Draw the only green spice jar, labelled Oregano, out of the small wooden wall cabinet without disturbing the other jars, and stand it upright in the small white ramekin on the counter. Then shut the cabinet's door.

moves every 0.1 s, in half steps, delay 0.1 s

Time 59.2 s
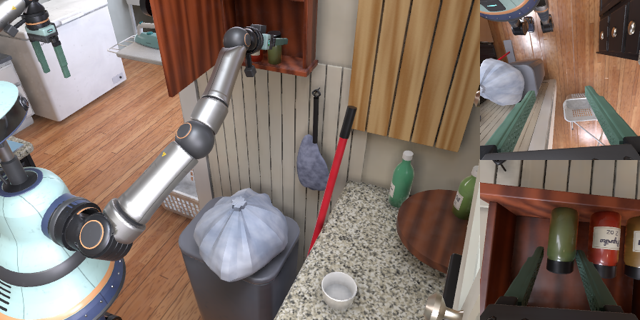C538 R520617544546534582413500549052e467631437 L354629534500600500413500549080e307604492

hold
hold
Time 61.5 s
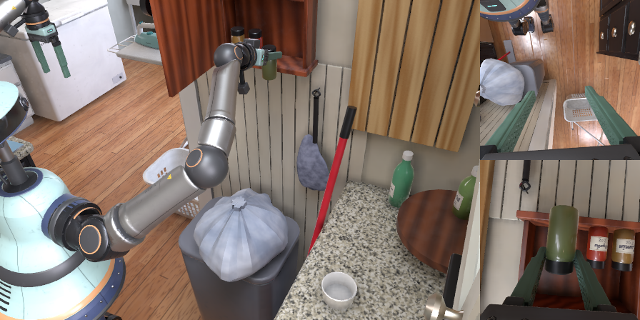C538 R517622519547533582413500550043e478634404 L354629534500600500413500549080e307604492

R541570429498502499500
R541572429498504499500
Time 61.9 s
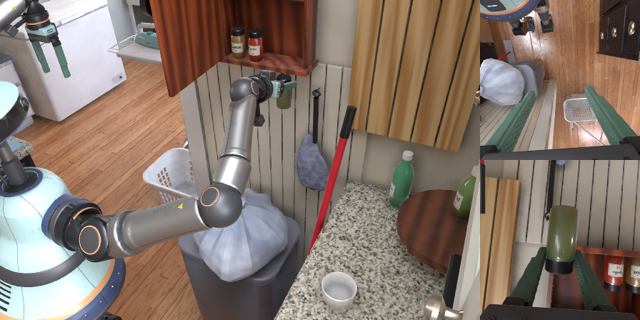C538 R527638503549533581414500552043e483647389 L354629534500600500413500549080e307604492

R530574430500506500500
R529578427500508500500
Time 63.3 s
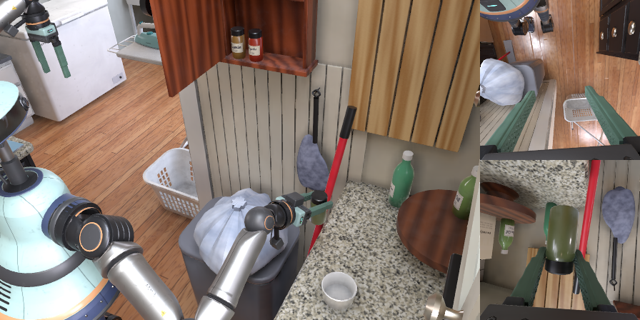C538 R544691439574533559438500578043e458693348 L354629534500600500413500549080e307604492

R517536394500524500500
R517532398500524500500e448502468
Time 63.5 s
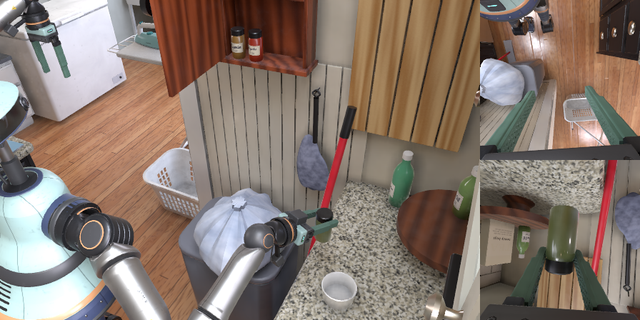C538 R546695428579533552445500583043e451695344 L354629533500600500413500549080e307604492

R517532405500522500500e455488470
R513532424500518500500e465488478
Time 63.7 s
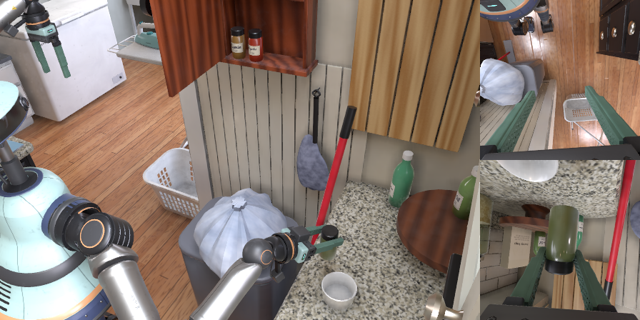C538 R548699417583533545452500588043e446693341 L354629533500600500413500549080e307604493

R508534444500514500500
R506530470
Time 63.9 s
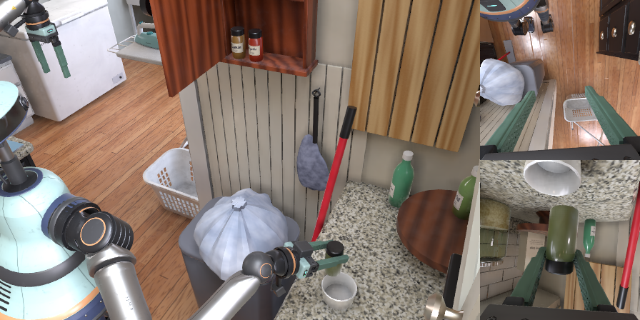C538 R549703409585533540458500591043e443693340 L354629533500600500413500549080e307603492

R502522488
R501510498
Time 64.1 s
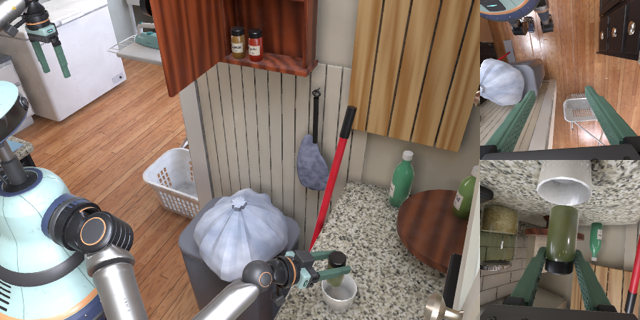C538 R550706406586533538459500591043e442694339 L354629533500600500413500549080e306603492

hold
R499500502
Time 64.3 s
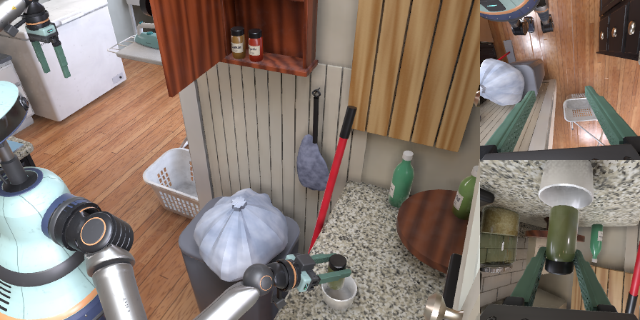C538 R550707406586533538459500591043e442694339 L354629533500600500413500549080e306603492

hold
hold
R504502501
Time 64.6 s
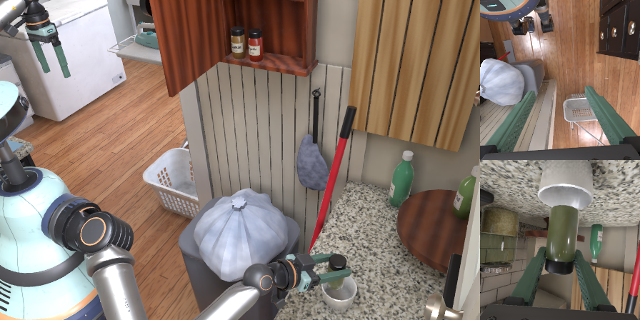C538 R550707406586533538459500591043e442694339 L354629534500600500413500549080e306603492

R508508503
R511518506
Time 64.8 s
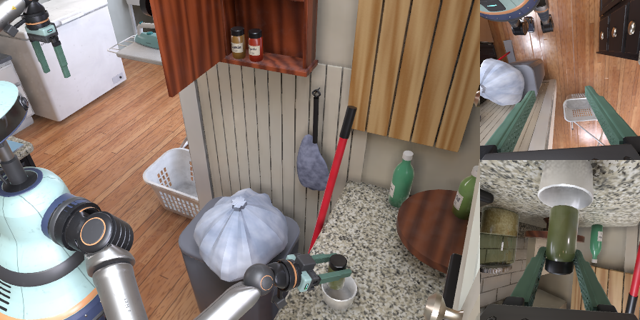C538 R551708407586533538459500591043e443694340 L354629534500600500413500549080e306603492

R513528506
R511540506
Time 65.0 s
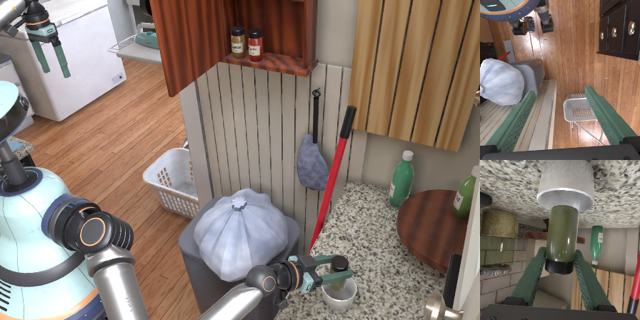C538 R552711407586533538459500591043e444696341 L354629534500600500413500549080e306603492

R507546504
R503546503e496530511
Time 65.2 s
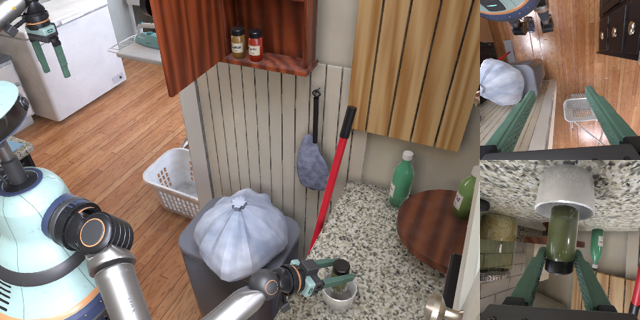C538 R553716408586533538459500591043e444698342 L354629534500600500413500549080e306603492

R500540500
R501530498
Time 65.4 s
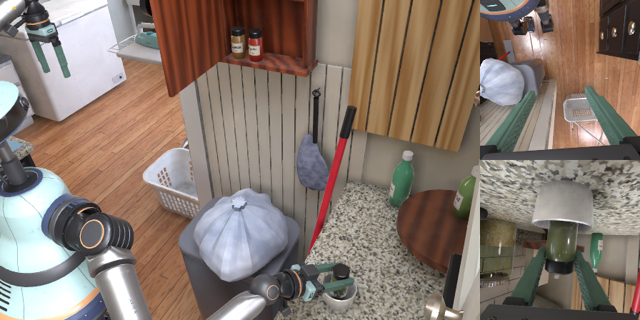C538 R553721408586533538459500591043e444701343 L354629534500600500413500549080e307604492

R500520500
R497512501
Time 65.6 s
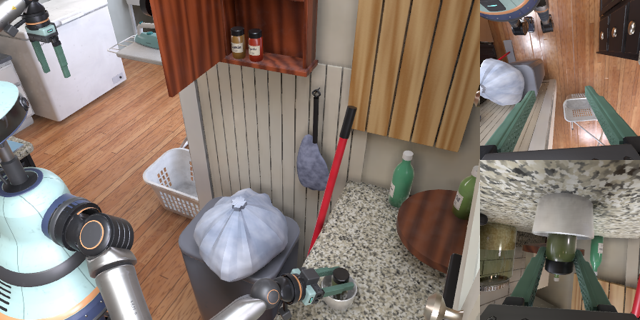C538 R554722408586533538459500591043e443702344 L354629533500600500413500549080e307604492

R498512499
hold
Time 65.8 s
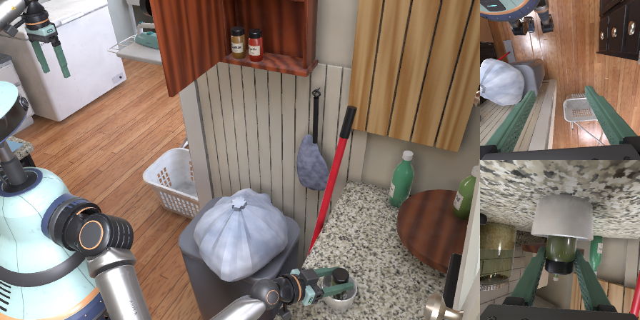C538 R553722408586532538459501591043e443703344 L354629533500600500413500549080e307604492

hold
R501512498501502503519
hold
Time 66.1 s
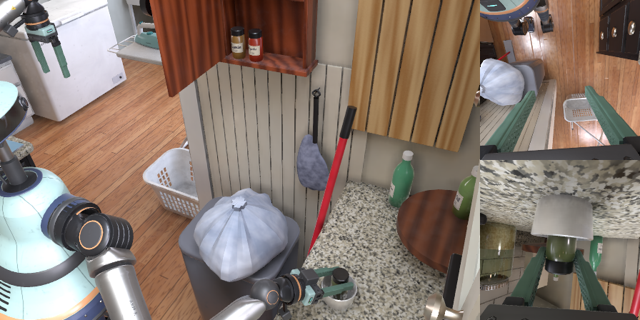C538 R553723408586533538459501591044e443703344 L354629534500600500413500549080e307604492

hold
R498500499
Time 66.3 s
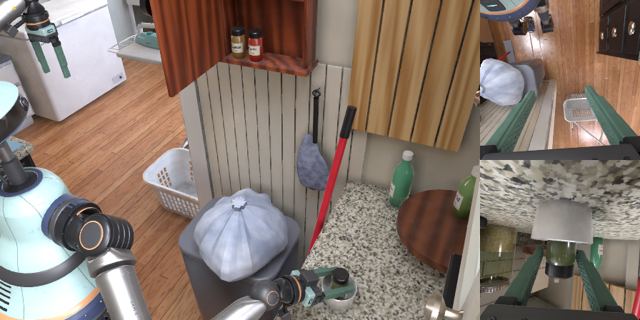C538 R554724408586533538460500592061e443703344 L354629534500600500413500549080e307604492

hold
hold
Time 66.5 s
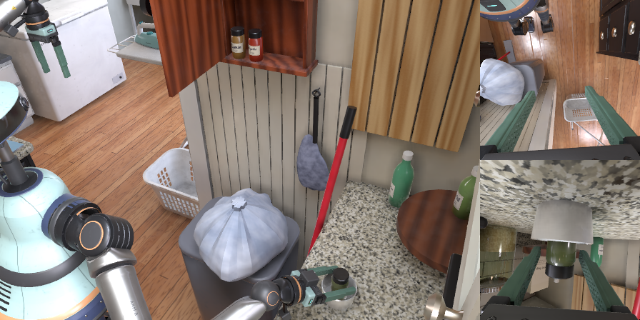C538 R553724408586533538460500592062e443703344 L354629534500600500413500549080e307604492

hold
R498490499
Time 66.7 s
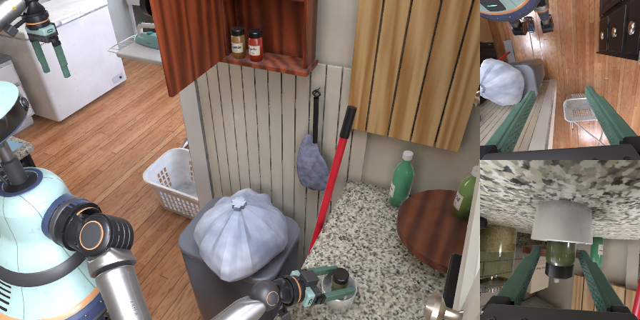C538 R553724408586533538460500592062e443703344 L354629534500600500413500549080e307604492

R494478498
R489462501
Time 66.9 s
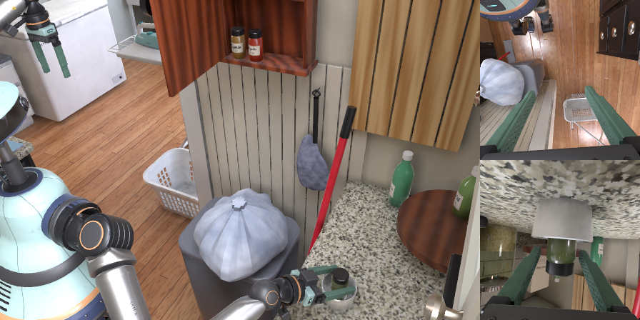C538 R553722408586533538460500592062e443702343 L354629534500600500413500549080e307604492

R484446505499500502460
R476436521499498504460e505478491
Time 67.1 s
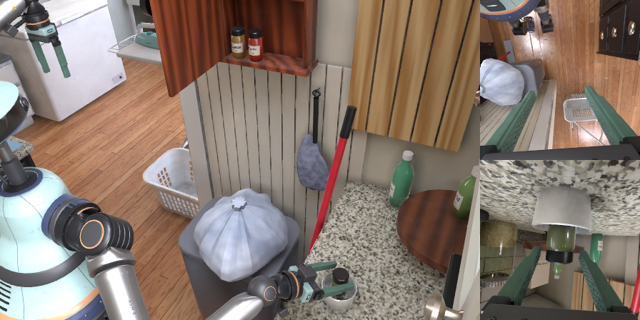C538 R552718408586533538460500592062e443701343 L354629533500600500413500549080e307604492

R472432539499498502460e513486500
R468434559497498501460e527488509
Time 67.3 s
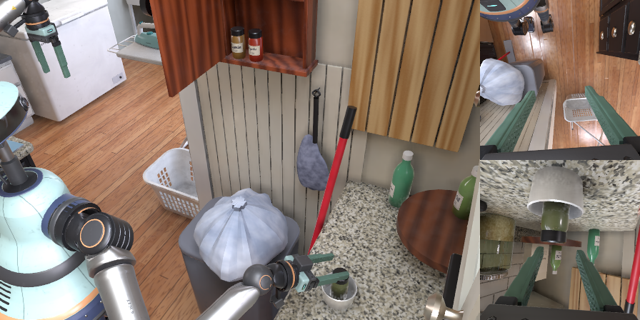C538 R548708412586535539459500591043e444698342 L354629533500600500413500549080e307604492

R463440572497498503460e539488515
R459442579499498504466e549486523
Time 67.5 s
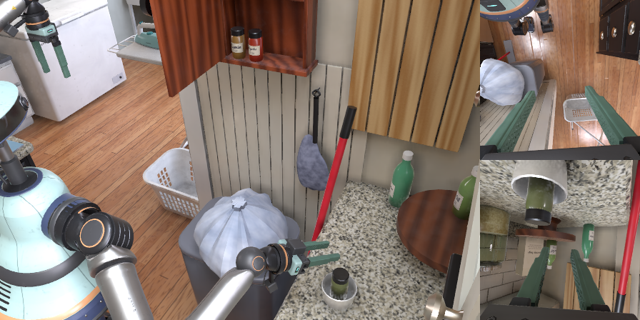C538 R545703418585536539458500591030e446697342 L354629533500600500413500549080e307604492

R456444582499498502500e554482527
R452448579497498501500e557476530
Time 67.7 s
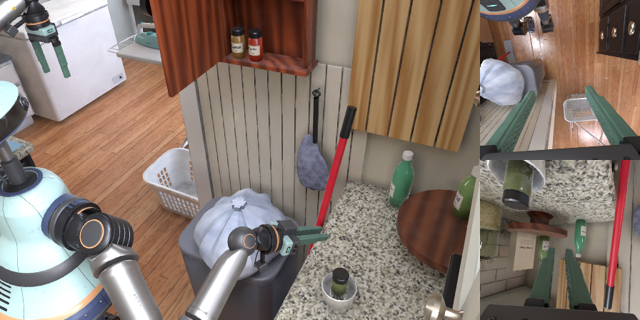C538 R539695429584537539458500591007e454694346 L354629534500600500413500549080e307604492

R449450582498496499500e561466533
R447454581e563462540
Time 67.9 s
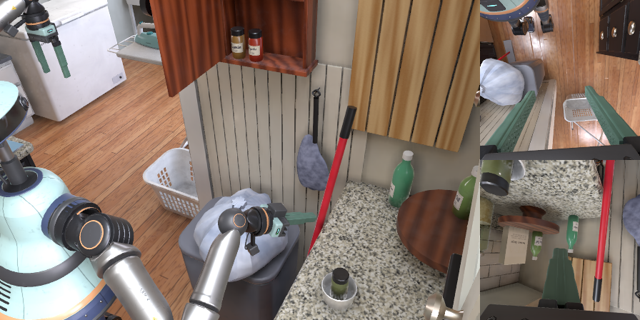C538 R533690438584537540457501590000e461691350 L354629534500600500413500549080e307604492

R445456581501496498500
R444454580501496498500
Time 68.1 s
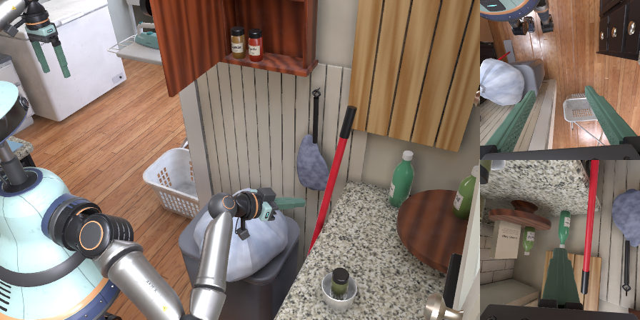C538 R527684447584536541456501590000e468685355 L354629534500600500413500549080e307604492

R442460580501496496500
R438462578502494494500
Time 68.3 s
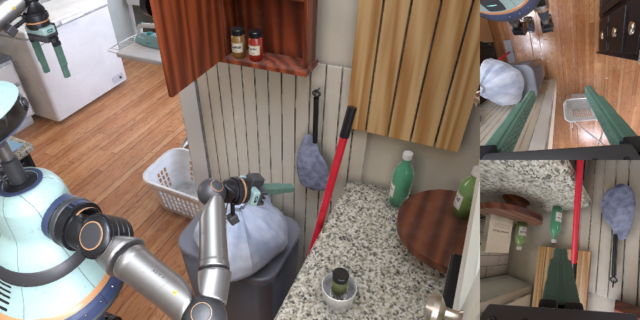C538 R520680456584535543454501589000e475678362 L354629533500600500413500549080e307604492

R436464578502494494500
R434466577504496495500
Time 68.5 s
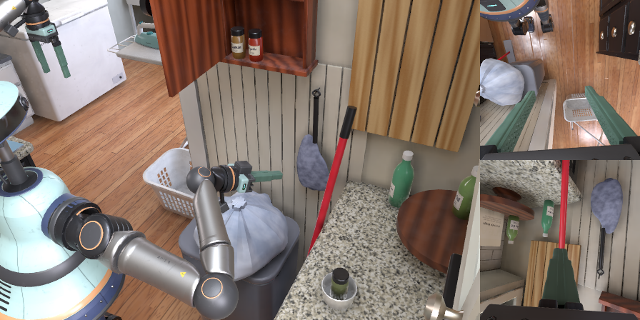C538 R513676464583533545452501588000e480670370 L354629533500600500413500549080e307604492

R432466578504496495500e532414593
R432468576504496493500
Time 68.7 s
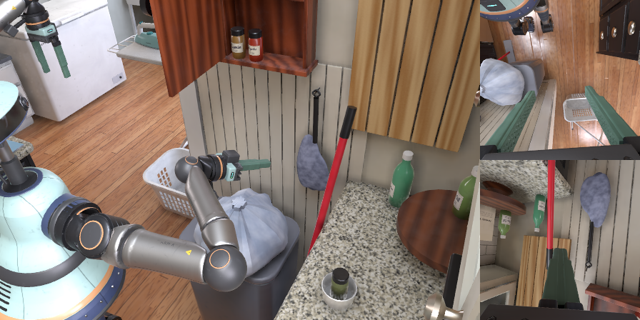C538 R505672473583530547451501587000e484661380 L354629534500600500413500549080e307604492

R430466576505496491500
R426470576505494491500
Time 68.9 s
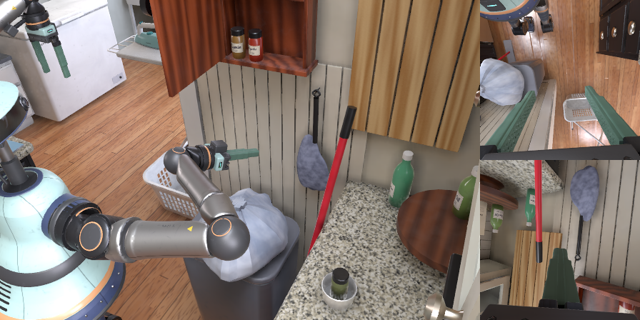C538 R497669481583527548450501586000e485652392 L354629533500600500413500549080e307604492

R426470574505494491500
R425470572505496491500
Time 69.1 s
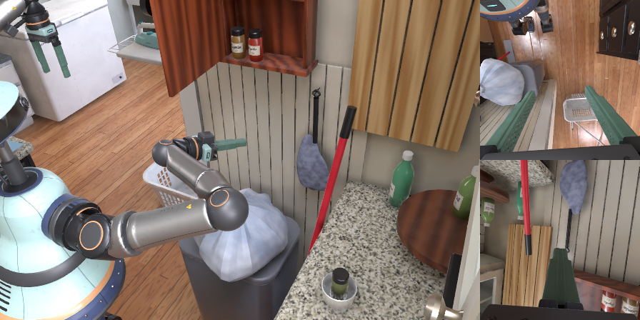C538 R489665490583523551448501585000e484645404 L354629534500600500413500549080e307604492

R423468571505496491500e464444606
R421466573507496492500e448432599
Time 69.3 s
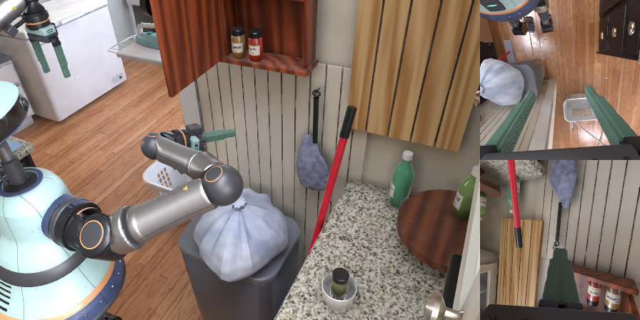C538 R483663496583520552447501585000e482642410 L354629533500600500413500549080e307604492

R423462571508496490500e431424587
R425460566508496490500e423430573
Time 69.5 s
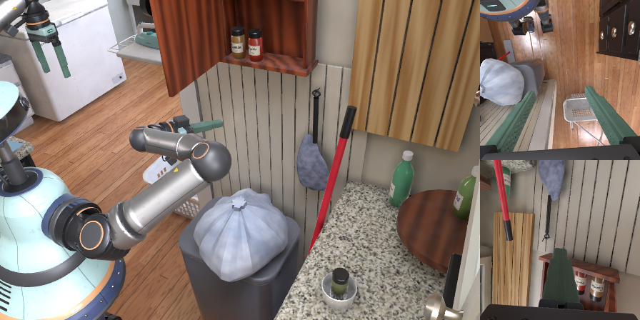C538 R474659504583516553446500584000e477635422 L354629534500600500413500549080e307604492

R426456564508496490500e423444565
R430448563508496490500e421450554
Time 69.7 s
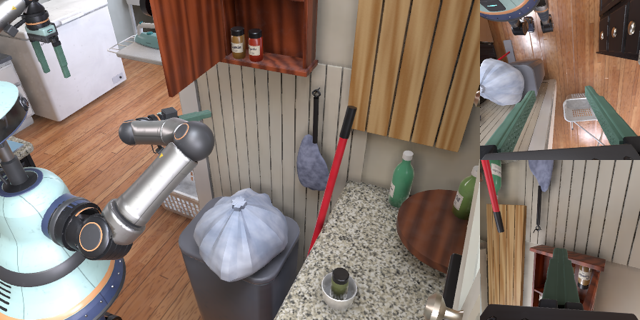C538 R464653513583510555445499583000e464624434 L354629533500600500413500549080e307604492

R435438561508496490500e421454539
R442426554510496491500e434466526
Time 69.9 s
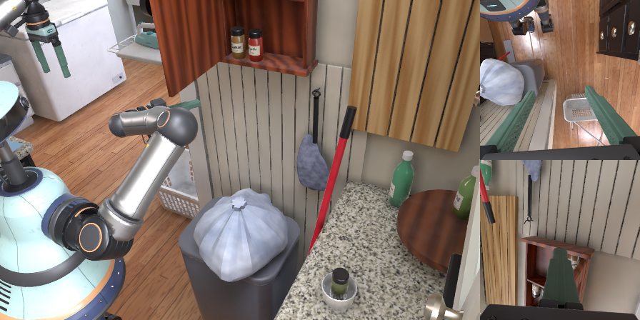C538 R458648518583506556444499583000e459622437 L354629534500600500413500549080e307604492

R452418549510496491500
R466418539507496492500
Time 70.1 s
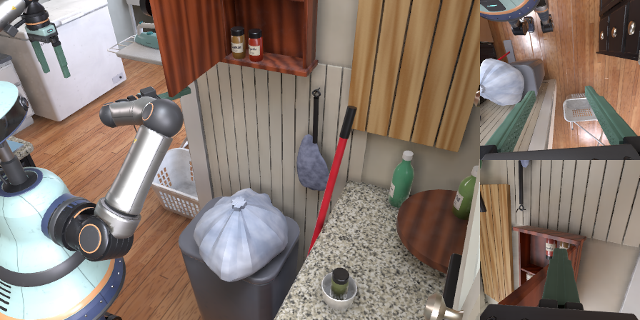C538 R451638525582500557443498582000e449617441 L354629534500600500413500549080e307604492

R478426528506498494500
R488446517506498496500
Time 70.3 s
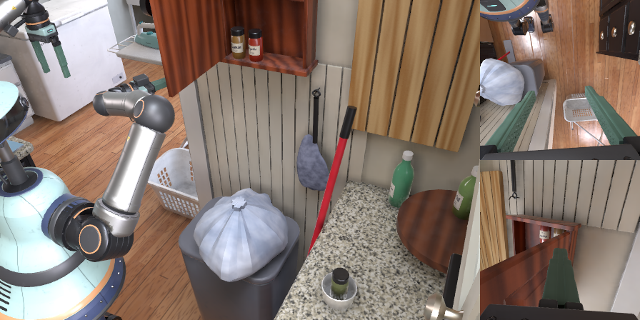C538 R448629528582497558442498582000e445615441 L354629534500600500413500549080e307604492

R495466509503498497500
R499484504
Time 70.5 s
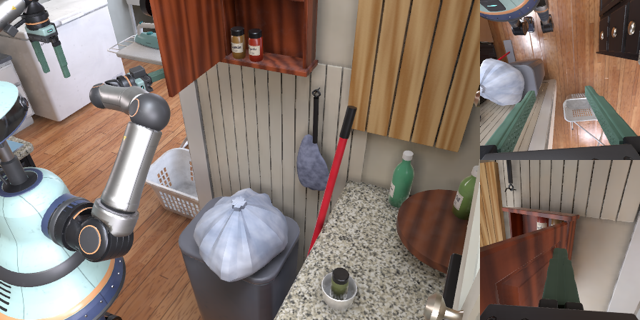C538 R447625529581496558442497581000e444614441 L354629534500600500413500549080e307604492

R499496502
R500500500501500498500
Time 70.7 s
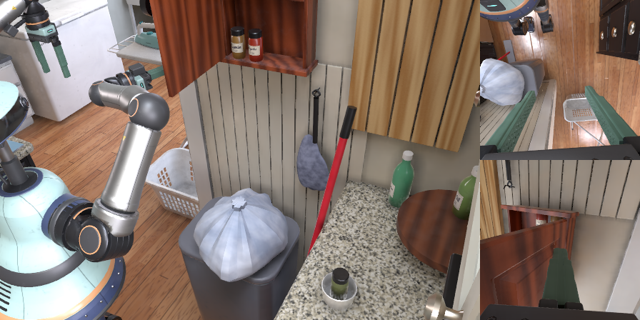C538 R447625529581496558442497581000e444614441 L354629533500600500413500549080e307604492

R500500500
R503500499
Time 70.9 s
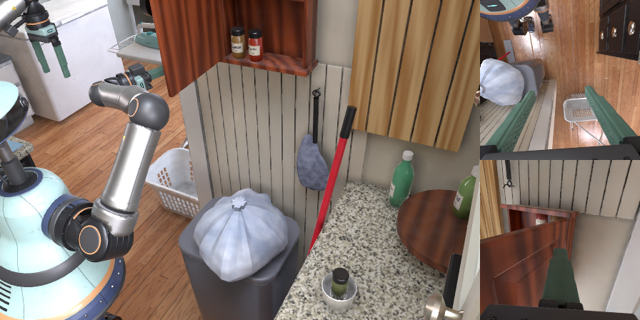C538 R447625529581495558442498581000e444614441 L354629534500600500413500549080e307604492

R510500495
R523500487
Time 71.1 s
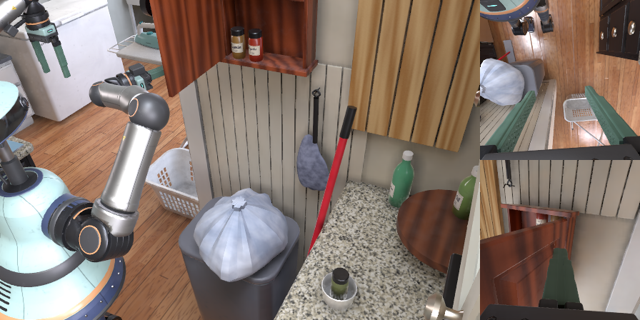C538 R448625529581495558442498581000e445614441 L354629534500600500413500549080e307604492

R544500475
R564502467
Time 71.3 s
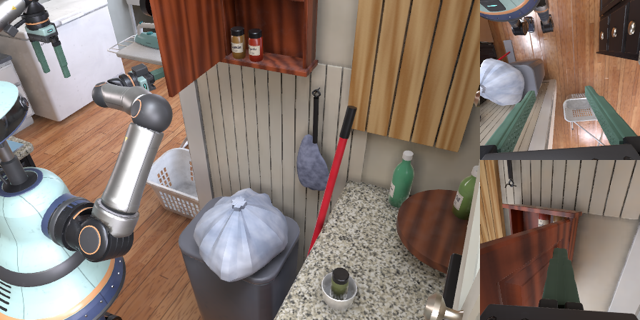C538 R453625526581495558442498581000e448614437 L354629534500600500413500549080e307604492

R582502464
R596502465
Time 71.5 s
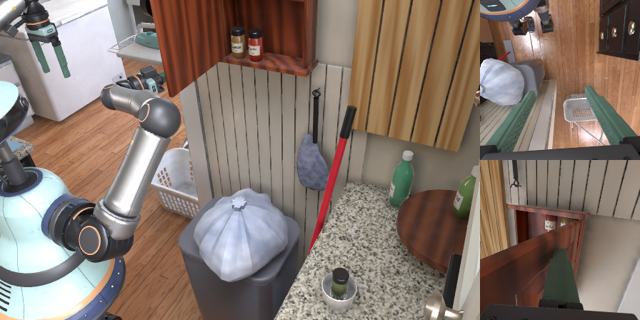C538 R461625522581494558442498581000e454615431 L354629533500600500413500549080e307604493

R604502478499500502500
R604500491
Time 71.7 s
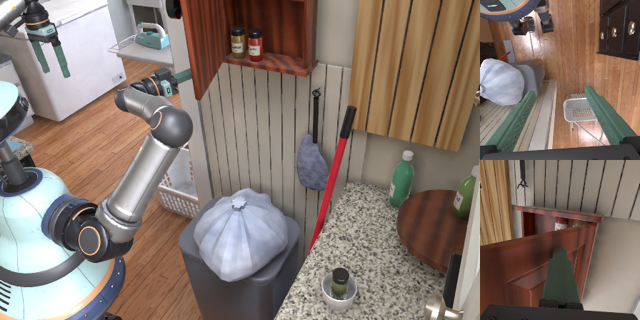C538 R470625520581495558442498581000e458616428 L354629534500600500413500549080e307604493

R601500507
R601502521
